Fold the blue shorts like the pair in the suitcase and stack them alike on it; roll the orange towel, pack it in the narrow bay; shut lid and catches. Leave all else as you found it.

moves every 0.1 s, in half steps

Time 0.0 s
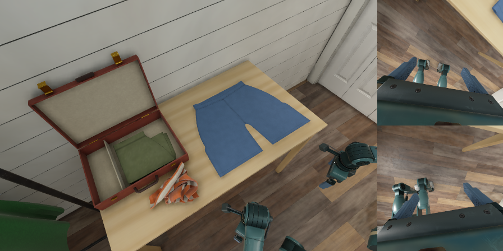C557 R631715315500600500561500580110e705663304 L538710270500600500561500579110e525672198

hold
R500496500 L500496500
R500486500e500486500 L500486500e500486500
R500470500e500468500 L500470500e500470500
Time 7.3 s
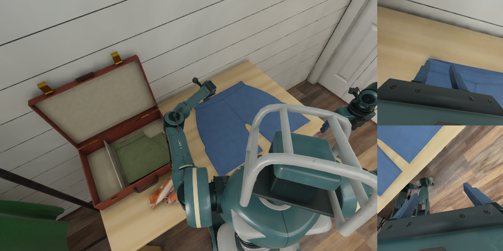C557 R640684353500600499600500504110e678632289 L500731446476586544588500548046e473667361

hold
hold
R500502500
R501506501500502503500
R500512503499502504500e507518504
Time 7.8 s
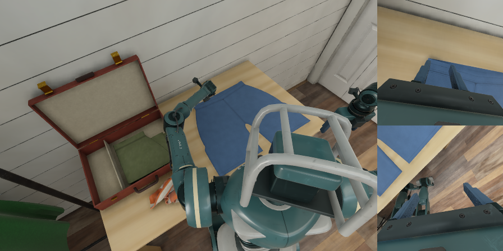C557 R640684353499600499600501504110e678633289 L500731446476586544588500548046e473667361

R499520504500504506500e511532509
R498528507498506507500e514540512
R497534508498506510500e514544512
R493540510497506511500e514554517
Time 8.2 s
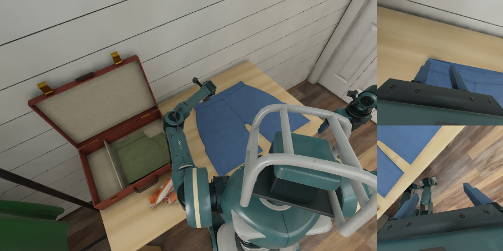C557 R640690354494600498600506500110e681640291 L500731446476586544588500548046e473667361

R486548511496506513500e514564523
R479556512494506514500e511572528
R471560514494506514500e508576531
R462562515493504515500e502582537
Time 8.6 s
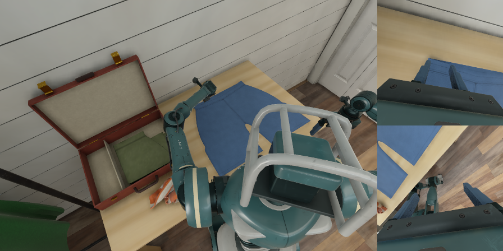C557 R636701357484599495599516495110e684655296 L500731446476586544588500548046e473667361

R449566516491502514500e498586547
R437570516490500513500
R426566516491498511500
R415564513491496511500e469584563
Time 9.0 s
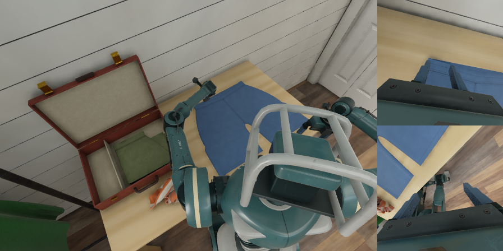C557 R623715360474596488597525494110e681675307 L500731446476586544588500548046e473667361

R405560511493492510500e461578566
R395554509494488508500e451576570
R387550504494486506500e441574574
R381542501496484504500e432564577
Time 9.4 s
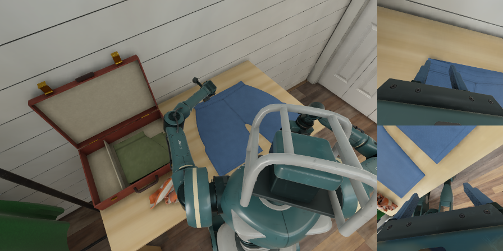C557 R602727362470594481595530500110e671691322 L500731446476586544588500548046e473667361

R378534495499484501500e425556575
R379526489501482499500e418548571
R380520482504480499500e414538566
R384514478506480497500e413526562
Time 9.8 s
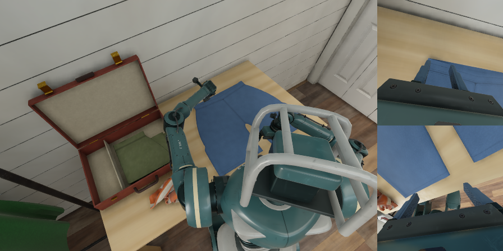C557 R576733360474594477595530513110e654701337 L500731446476586544588500548046e473667361

R392510474509480497500e411518558
R399506473510480496500e411512552
R409504471511480495500e416506545
R417500469514480495500e419500540 L500500500
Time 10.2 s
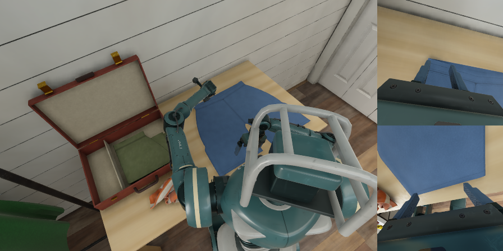C557 R555735355481596480593524528110e635704349 L500731446476586544588500548046e473667361

R426498469514482497500e424498531
R435498471514486497500e432496524
R445498475511488497500e439492520
R455498477511488497500e446492516
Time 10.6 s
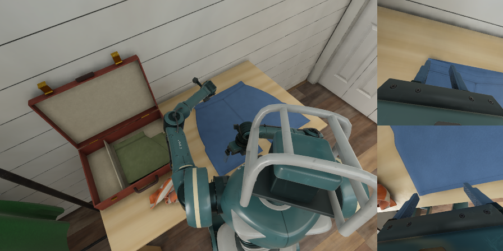C557 R541735349486598488589518541110e620703355 L500731446476586544588500548046e473667361

R464498480510490499500e456492512
R472498483507492499500
R480498488504494499500
R490498493503498500500
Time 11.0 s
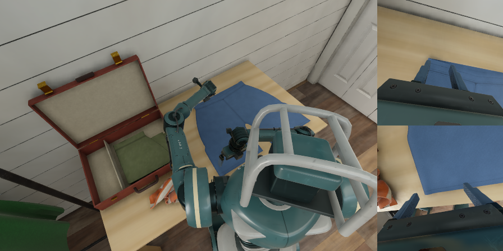C557 R534734345488599493587514548110e612702357 L500731446476586544588500548046e473667361

hold
R500500500
hold
hold
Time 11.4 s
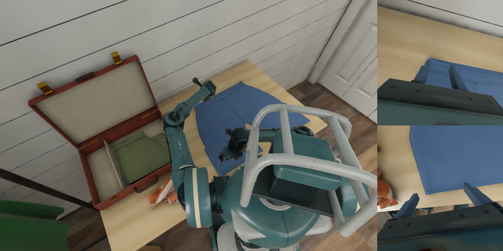C557 R534734345488599493587514548110e612702357 L500731446476586544588500548046e473667361

R490512493501500496484 L499516501
R480526488504500493468 L497532503
R476532484506498492500 L497540503
R479528487506500492464 L497536503
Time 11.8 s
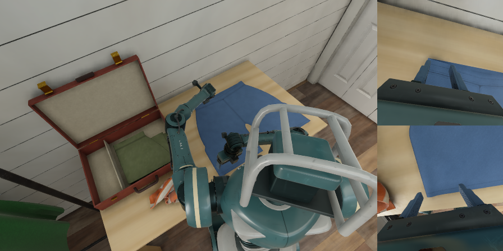C557 R530739342493600496587508548084e607703356 L499737447476586544588500548046e474670361

R482524487504500493500 L500532500
R483524488503500492466 L499530501
R487522493506500492500e474494502 L499526501
R493520496504500493500e481486507 L500522500
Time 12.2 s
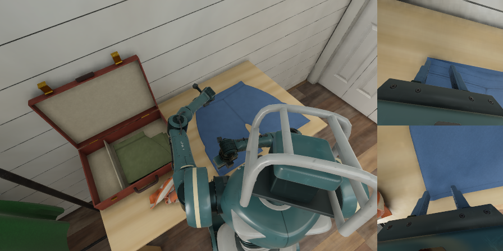C557 R527744341499600500588501548048e600703356 L499743447476586544588500548046e476673361

R496516499e491486508 L501518501
R499516499500500497500e497490506 L501516501
R500514500e500496503 L500516500
R499514499e501502499 L500514500
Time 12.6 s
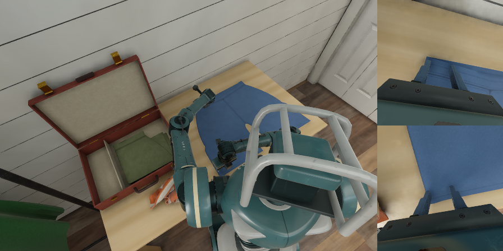C557 R527747340500600500588500548046e599701357 L499747447476586544588500548046e477675361

R499512499e503504497 L500512500
R499512499 L500508500
R500510500 L500508500
R500508500 L500506500
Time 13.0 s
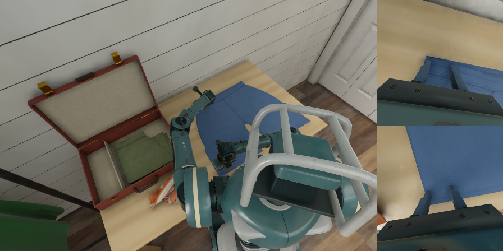C557 R527750340500600500588500548046e599702356 L499748447476586544588500548046e478676360

L500504500
hold
hold
hold
L500502500
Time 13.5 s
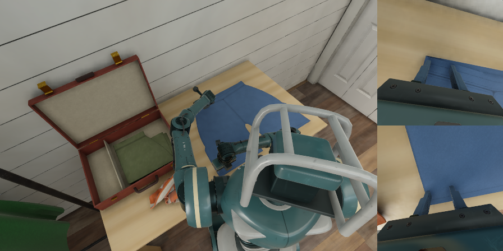C557 R527750340500600500588500548046e599702356 L499749447476586544588500548046e478677360

L500504500
hold
R500504500 L500504500
hold
L500504500
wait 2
R501504501500500500495 L501504501499500499494
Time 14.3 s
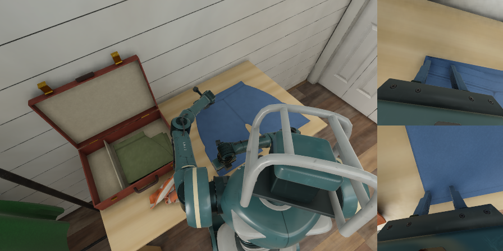C557 R527750340500600500588500548046e599702356 L499749447476586544588500548046e478677360

R503504503500500500490 L503504503499500499490
R506504503 L504504501
R507504504500500500490 L504504501500500500494
R507504504 L506504503
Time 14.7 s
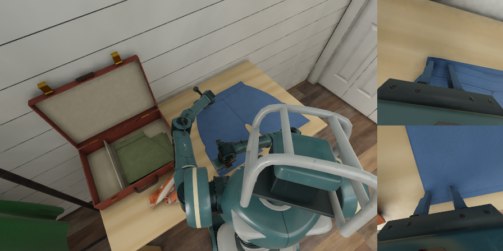C557 R527750340500600500587500549046e600702356 L500749447476586544588500548031e479677360

R507504504 L504504504499500501495
R506504503499500501490 L506504503
R506504503499500501490 L504504501500500500495
R506504503500500500490 L506504503
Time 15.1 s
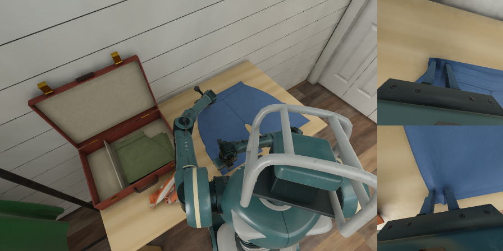C557 R528750341500600500588500548026e601702356 L501749448476586544588500548021e481677361

R506504503500500500490 L504504504500500500494
R506504503 L507504504
R506504503499500499494 L506504503499500499495
R506504503 L506504503
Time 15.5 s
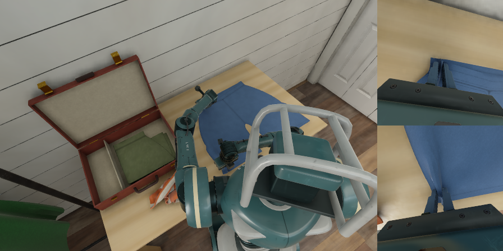C557 R529750342500600500588500548012e602702357 L502749448476586544588500548011e483678361

R506504503500500500495 L503504503500500500497
R508504503 L506504503
L506504503
R504504501
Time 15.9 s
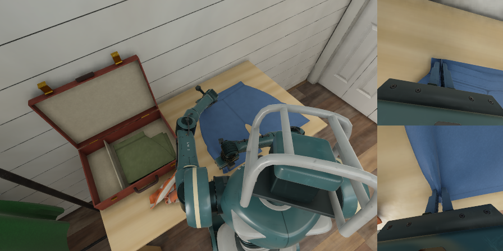C557 R530750342499600500588500548010e603702357 L503749449475586544588500548006e484678361

hold
R504504501499500499496 L501504501499500499497
hold
hold
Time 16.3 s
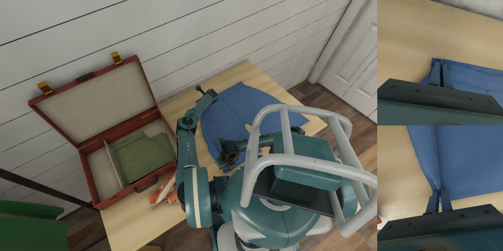C557 R530750342499600500588501548008e604702357 L503749449476587543588500548004e485678361

hold
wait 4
R506492503497500506500 L501496501501500501500
R508478506494500511500 L504490501503500503500
R511468509493500513500 L504484501501500504500
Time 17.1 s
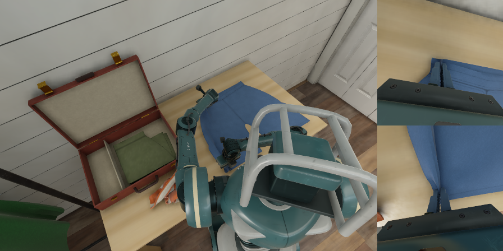C557 R531747343496600498587505548004e607702357 L504748449475586544588501548004e484677361

R511464509493500513500 L504482501501500504500
R513464510491500514500 L504482501501500504500
R515464513491500514500 L504484501501500504500
R518464513491500514500 L504482501500500506500
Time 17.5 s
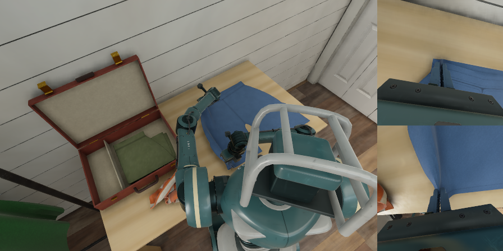C557 R534740345486599492586516548004e615700357 L504745449472585545587503548004e485676362

R518464513491500514500 L507482502500500506500
R521462513491500514500 L507484502500500506500
R522462517491500514500 L507486502
R525462517493500515500 L507486502501502504500
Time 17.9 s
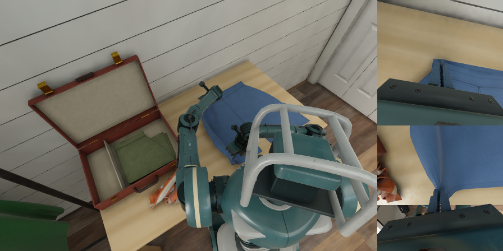C557 R538732348475596486584528546004e624698356 L506741449469584545587506548004e487674362

R527462519493500515500 L507484502500502506500
R529462519491500514500 L507484502500500506500
R532460522491500514500 L507484502499500504500
R534460523491500514500 L508486503499500504500
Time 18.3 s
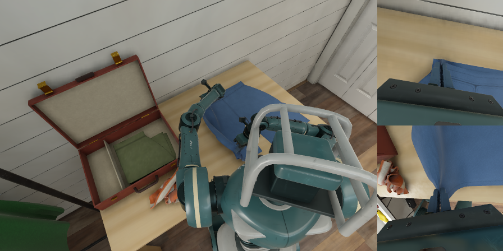C557 R544723352465592481580540544004e634697354 L507738450467583545587509548004e489672362

R535460525491500514500 L508486503500500506500
R536460526491500514500 L510486502
R539458526493500515500 L510486502501500504500
R542458526493500515500 L510486502500500506500
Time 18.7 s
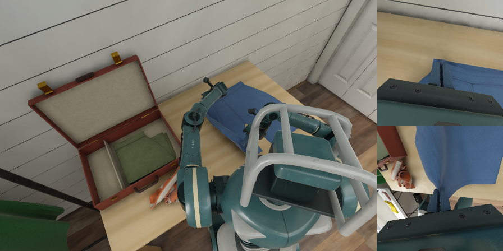C557 R552715357455586475575551542004e644694350 L509735450464582545587512548004e492671363

R542460526491500514500 L508486503
R527476519
R510492507
R500500500500500500500 L500500500
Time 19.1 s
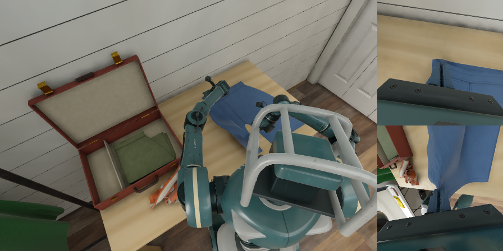C557 R558709361450582472572557540004e649692348 L511733450463581545587513548004e494671363

R499500499
hold
hold
hold
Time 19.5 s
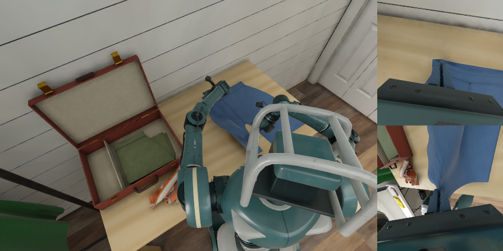C557 R558709361450582472572557540004e649692348 L511733450463581545587513548004e495671363

hold
R499500499
hold
hold
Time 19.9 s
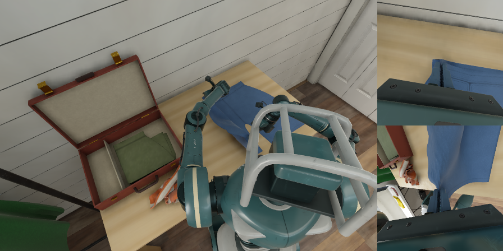C557 R557709361450582472572557540004e648693348 L511733450463581545587513548004e495671363

hold
hold
hold
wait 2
B501497500
